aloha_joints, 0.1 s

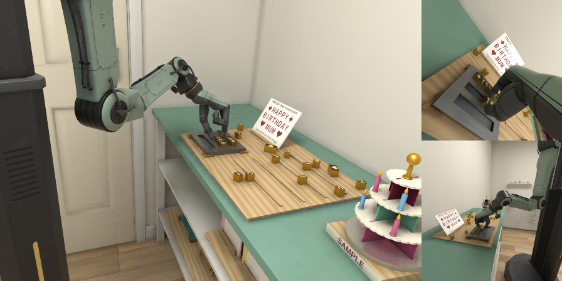R joints -20 -2 106 -39 -82 37, 531 23 54, -4 -29 -96, 91 -40 9, 9, tips 20 37 148, 21 77 150, 8 54 75, -13 51 68. Torso joints 716. Base. Camera -246 -674 452, 68 63 -38, 70 -71 6
[-0.345, -0.042, 1.858, -0.679, -1.425, 0.643, 0.08, 0.020, 0.037, 0.148, 0.021, 0.077, 0.150, 0.008, 0.054, 0.075, -0.013, 0.051, 0.068, 0.716, 0.000, 0.000, 0.000]

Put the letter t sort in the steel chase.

[-0.297, -0.024, 1.898, -0.666, -1.473, 0.633, 0.08, 0.020, 0.036, 0.148, 0.021, 0.076, 0.150, 0.008, 0.054, 0.076, -0.013, 0.051, 0.070, 0.716, 0.000, 0.000, 0.000]
